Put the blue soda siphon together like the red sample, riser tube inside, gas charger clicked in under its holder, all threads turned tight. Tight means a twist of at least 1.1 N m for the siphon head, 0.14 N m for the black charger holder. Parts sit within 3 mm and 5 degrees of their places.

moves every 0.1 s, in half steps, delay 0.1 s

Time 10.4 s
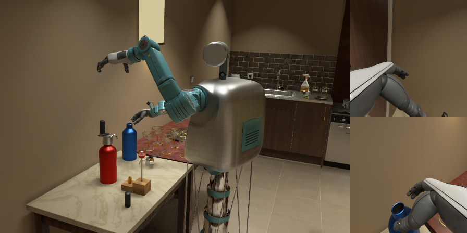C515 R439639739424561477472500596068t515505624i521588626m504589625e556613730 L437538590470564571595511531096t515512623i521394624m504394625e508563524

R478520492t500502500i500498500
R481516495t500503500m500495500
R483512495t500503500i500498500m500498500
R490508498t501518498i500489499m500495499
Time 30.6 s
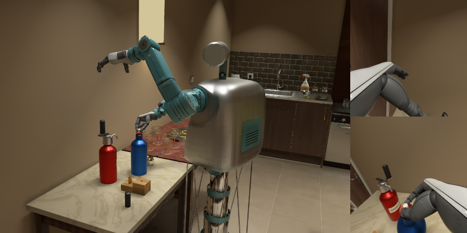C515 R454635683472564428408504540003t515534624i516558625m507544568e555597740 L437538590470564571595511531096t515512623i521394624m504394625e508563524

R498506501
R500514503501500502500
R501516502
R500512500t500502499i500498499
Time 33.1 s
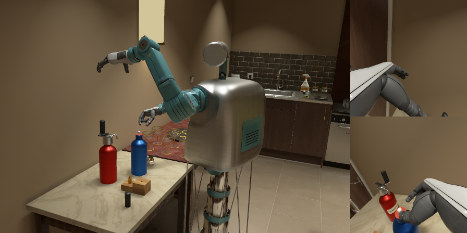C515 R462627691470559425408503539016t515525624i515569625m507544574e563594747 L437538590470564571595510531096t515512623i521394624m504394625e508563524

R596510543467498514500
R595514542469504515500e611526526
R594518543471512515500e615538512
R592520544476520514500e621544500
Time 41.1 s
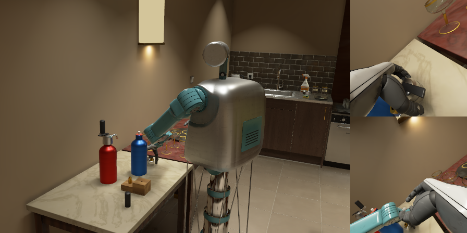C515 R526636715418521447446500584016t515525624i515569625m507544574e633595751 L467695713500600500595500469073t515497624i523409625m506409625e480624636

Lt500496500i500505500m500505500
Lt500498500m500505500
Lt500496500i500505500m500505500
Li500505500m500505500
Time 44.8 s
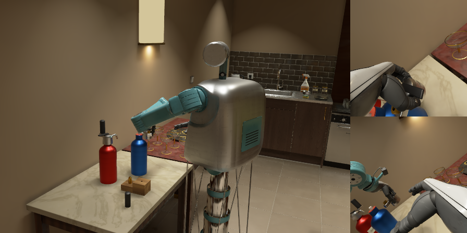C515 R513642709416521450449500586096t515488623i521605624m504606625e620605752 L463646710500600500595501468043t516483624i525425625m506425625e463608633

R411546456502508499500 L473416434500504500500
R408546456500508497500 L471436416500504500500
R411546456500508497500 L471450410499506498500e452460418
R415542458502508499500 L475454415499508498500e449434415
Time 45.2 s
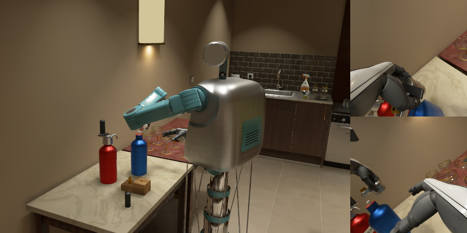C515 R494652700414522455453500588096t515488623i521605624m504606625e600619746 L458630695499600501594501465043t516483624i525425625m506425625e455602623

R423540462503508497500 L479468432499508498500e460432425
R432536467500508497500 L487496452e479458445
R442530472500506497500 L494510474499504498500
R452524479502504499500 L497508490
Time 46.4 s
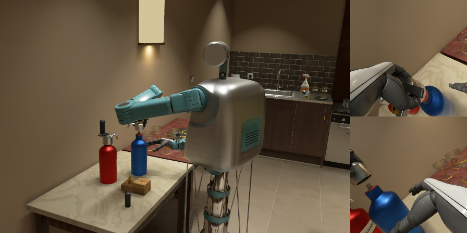C515 R470664689411524461460499592096t515488623i521605624m504606625e576630727 L454626682500600500592500460043t517483624i525424625m506425625e447591606

R447524479
R450522479e454498455
R455520480e456496458
R461516483e466498461
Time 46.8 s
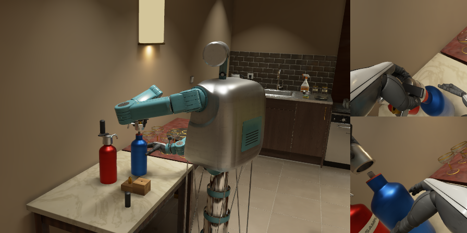C515 R459669685411524461460500592096t515488623i521605624m504606625e567631718 L454626682500600500592500460043t517483624i525424625m506425625e447591606

R469512487e480504465
R484508493e491504476
hold
hold
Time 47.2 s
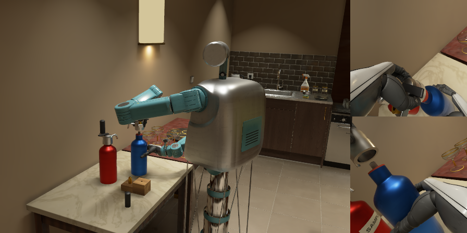C515 R454671682411524461460500592096t516487623i521606624m504606625e562631711 L454626682500600500592500460043t517483624i525424625m506425625e447591606

Rm500497500
Rm500495500
Rm500495500
Rm500495500
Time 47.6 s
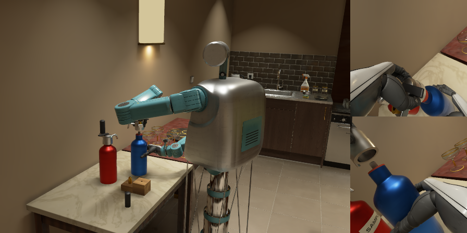C515 R454671682411524461460500592096t516487623i521606624m504603625e562631711 L454626682500600500592500460043t517483624i525424625m506425625e447591606

Rm500495500
Rm500495500
Rt500508503i500495502m500498501
Rt500525505i499485504m500493501
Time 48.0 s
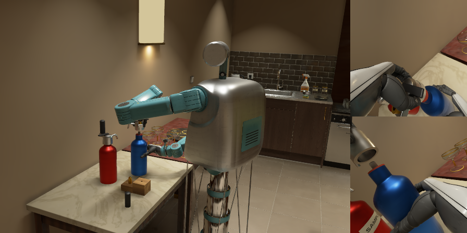C515 R454671682411524461460500592096t516487623i521606624m504599625e562631711 L454626682500600500592500460043t517483624i525424625m506425625e447591606

Rt500541504i499475505m500487500
Rt501546503i499473504m500484499
Ri499473504m500483499
R496502501t501544501i499470504m500481499
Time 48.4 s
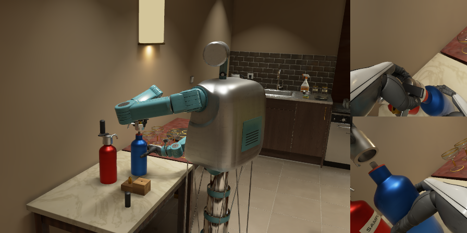C515 R454671682411524461460500592091t516494625i521601626m504599625e562631711 L454626682500600500592500460043t517483624i525424625m506425625e447591606

R497504500t501545500i499472503m500481499e504506492
R497506500e507510489
R497508500e507510489 Lt503461486i496522494
hold
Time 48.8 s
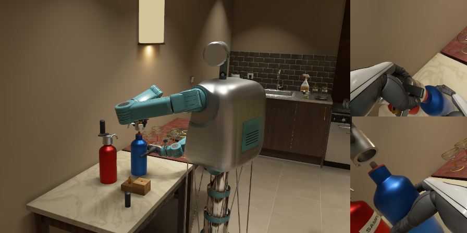C515 R454671682411524461460500592091t516493625i521600626m504598625e563632710 L454626682500600500592500460043t517483624i525424625m506425625e447591606

hold
hold
hold
L498518504489500509500
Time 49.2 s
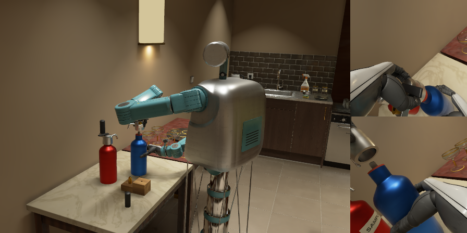C515 R454671682411524461460500592091t516493625i521600626m504598625e563633710 L454626682500600500592500460043t517482624i523424625m506425625e447591606

L497536505480500516500
L498538507482500512500
L498526501t502461487
L499516498
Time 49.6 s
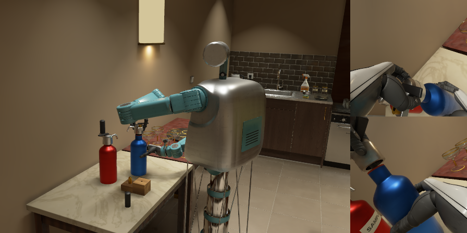C515 R454671682411524461459500591091t517493625i521600626m504598625e563633709 L454632682493599490592503460043t517482624i523424625m506425625e448592611

L499512498
L498512501
L498516501
L498522501500500500500
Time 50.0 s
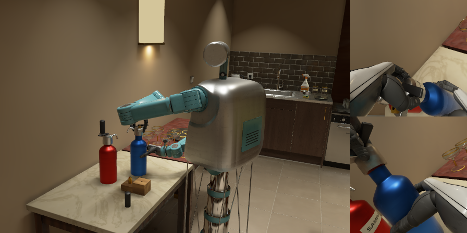C515 R454671682411524461460500591091t517493625i521600626m504598625e563633709 L454634682492599490592503460043t515482624i523424625m506425625e449594611

L499526498
L497526497
Li499521495m500519493
hold
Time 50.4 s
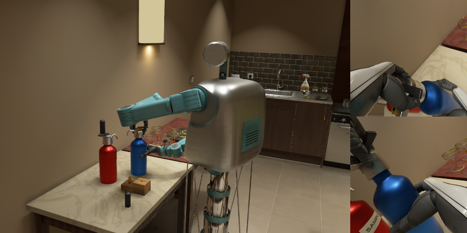C515 R454671682411524461460500592091t517493625i521600626m504598625e563633709 L453637682492599490592503460043t515483624i523424625m506425625e449595611

hold
hold
L501502502500516500500
L501504502500532500500
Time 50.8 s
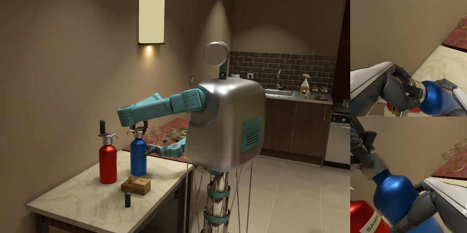C515 R454671682411524461460500592091t517493625i521600626m504598625e563633709 L453637682492599490591503459043t515482624i524424625m506425625e449595610

L500504500499542498500
L501504502499542498500e490484459
L501504502500542500500
L501504502500540500500t503470492i498516497m500514496
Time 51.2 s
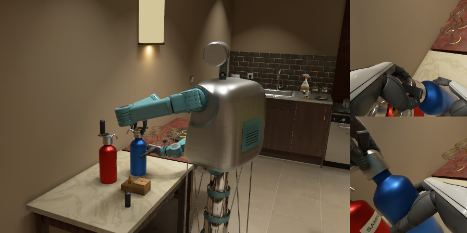C515 R454671682411524461460500592091t517493625i521600626m504598625e563633709 L453637682490599492577503436043t515483624i524424625m506425625e448593604

L501504502500526500500t501489499i499505500m500505499
Lt500501500i500499500m500499500
Lt499501500i500499500m500499500
Lt499501500i500498500m500498500
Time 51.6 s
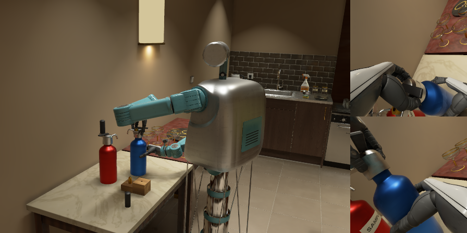C515 R454671682411524461460500592091t517493625i521600626m504598625e563633709 L453637682488599494567503426047t516485624i524423626m506424625e447591599

Lt500501500i500498500m500498500
Lt500505500i500494500m500495500
Lt500507500i500493500m501492500
Lt500504500i500496500m500494500
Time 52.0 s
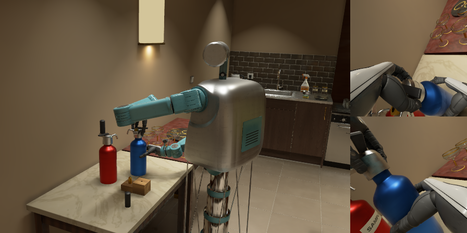C515 R454671682411524461460500591091t517493625i521600626m504598625e563633709 L453638682488599494567503425055t515489625i524418626m506419625e447592599

Lt500501500i500500499m500499500
Lt500502500i500498500m500498500
L502492496507502502500t500507500i500492500m500493500
L505484493517502505500
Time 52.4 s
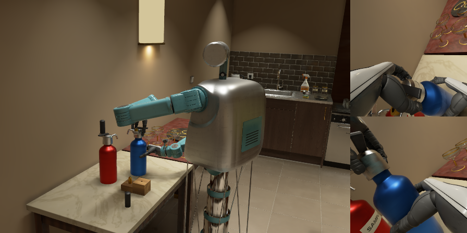C515 R454671682411524461460500591091t517493625i521600626m504598625e563633709 L453638682488599494566504425063t515492625i524415625m506415625e447592599

L507480492521502506500
L505480493521502506500
L505480493521502506500
L505482493521502506500
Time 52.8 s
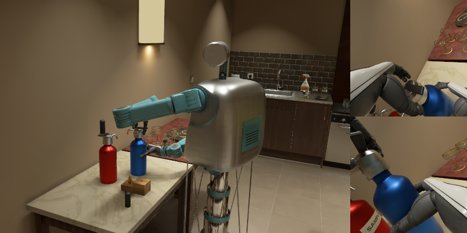C515 R454671682411524461459500591091t517493625i521600626m504598625e563633709 L454633681484598509565517426075t515498625i524409625m506409625e447592592

L505482491521500506500
L500482490518502506500
L476490486511508504500
L446498484504516502500
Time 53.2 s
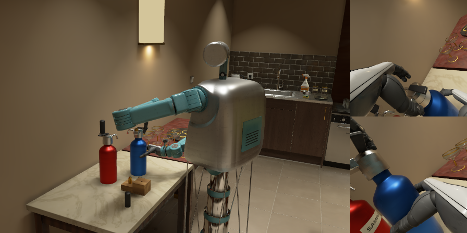C515 R454671682411524461459500591091t517493625i521600626m504598625e563633709 L455629679479595522562530428075t515498625i524409625m506409625e448592585

L431502494500520500500
L430500512502520499500e502470470
L435500534500520500500e495482504
L443500551500520500500t497498500e491494530
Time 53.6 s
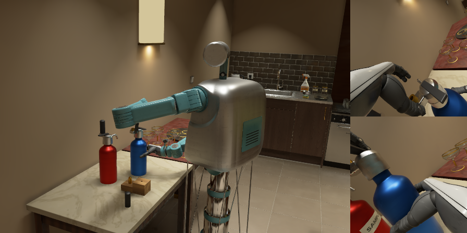C515 R454671682411524461460500592091t517493625i521600626m504598625e563633709 L442629679483595526552531421077t517501624i524409625m506409625e450587575

L464500567500520500500t497496500e488502548
L485500577501520502500t497495500e487504564
L510502579501520502500t498494500e490506567
L531502573500520500500t500494501e493504565
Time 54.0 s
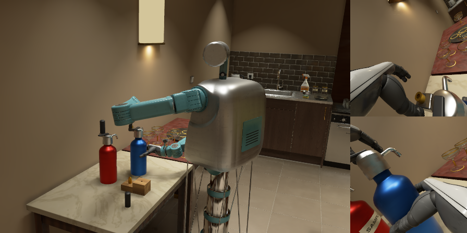C515 R454671682411524461460500592091t518493625i521600626m504598625e563633709 L436629693486595528540531414078t513501624i524409625m506409625e447587584

Rt497545500 L552502561500520500500t502494501e496504552
L566502547502518499500
L577502525502518499500t504495501
L581502502500518500500t505497501
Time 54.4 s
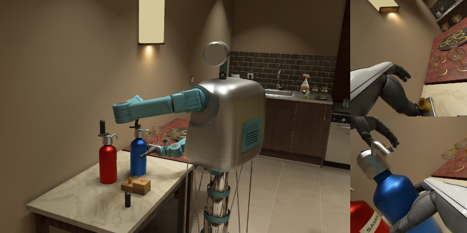C515 R454671682411524461460500592091t518493625i521600626m505598625e563633709 L447630704490595529528531409073t511496624i524409625m506409625e446588596

L576502477500520500500t505499500
L567504459500520500500t506501500
L550504441499518498500t506503500
L530504429499518498500t505505500
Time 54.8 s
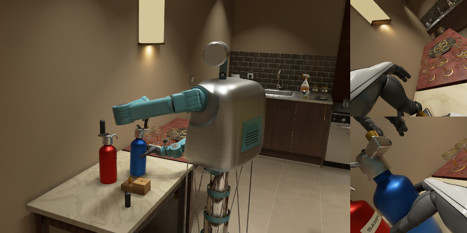C515 R454671682411524461460499592091t517493624i521600626m505598625e563633709 L462630699494595531514531406069t515492625i524409625m506409625e446589593

L505502427500518500500t503506500
L486502429500520500500t501507499
L465502438499520498500t499507499
L448502452499520498500t497507499
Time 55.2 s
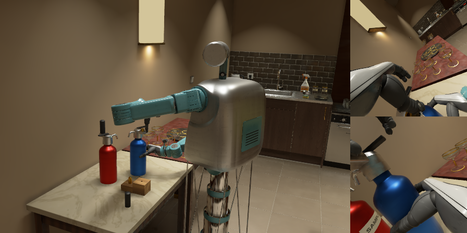C515 R453671682411524461460500592090t517493625i521600626m504598625e563633709 L464630685499595531501531405072t520495625i524409625m506409625e448585578

L433502474500520500500
L425500496500520500500t496504499
L428498519500520500500t495503499e490496529
L436498539501520502500t494502500e485506551
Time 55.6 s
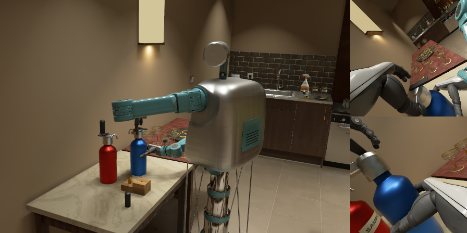C515 R454671682411524461460500592091t517493625i521600626m504598625e563633709 L451630680504595530488530405077t519500624i524409625m506409625e450580572

L454498558501520502500t493500500
L473500568500520500500
L498500574500520500500t495496500
L515500570501518502500t496494500
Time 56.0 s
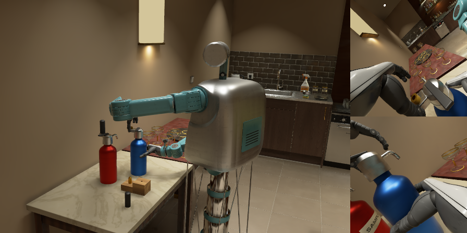C515 R454671682411524461460500592091t517493625i521600626m504598625e563633709 L443630691508595529475530408080t515504624i524409625m506409625e446582585

L516502546501512502500t497494500
Lt499494501
Lt501495501
L500500500t502494501
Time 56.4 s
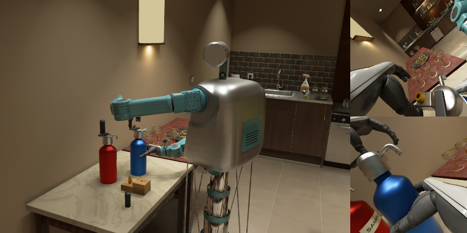C515 R454671682411524461460500592091t517493625i521600626m504598625e563633709 L446630699510595529468531410077t511500624i524409625m506409625e446584595

hold
L513500513500504500500t502495501
L537500530500512500500t503496500
L560502534500518500500e500498538
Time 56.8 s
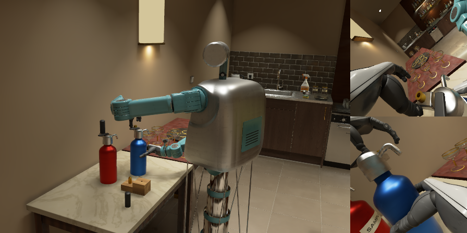C515 R454671682411524461460500592091t517493625i521600626m504598625e563633709 L447630700510595529466531411075t512498624i524409625m506409625e446584596

L577502523500520500500
L580500500500520500500t504496501
L577502474499520498500
L565502453499520498500t505497501
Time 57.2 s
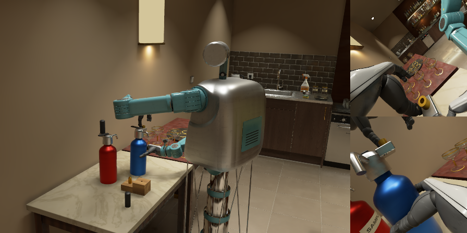C515 R454671682411524461460500592091t517493625i521600626m505598625e563633709 L462630703514595527453531417073t513497624i524409625m506409625e446584601

L551502439499518498500t505499500
L530502429500518500500t505501500e502498445
L510504423499520498500t505503500e504496441
Rt499523503i500486503m500491500 L485504424499520498500t504504500
